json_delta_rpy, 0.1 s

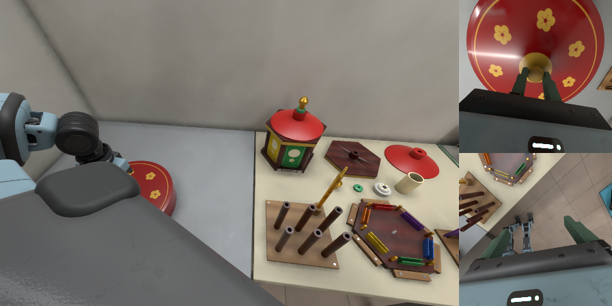R 389 -291 281, 1 1 -100, 0 -100 -1, 110. L 234 468 87, 0 0 -100, -34 94 0, 30. Base. Head 34 46. Camera 167 45 541, 57 39 -72, 56 -83 0

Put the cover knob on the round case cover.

{"left": {"position": {"x": -0.2, "y": 0.2, "z": 0.4}, "rotation": {"roll": 0.1, "pitch": 0.0, "yaw": -9.0}, "grip": 0.00}}
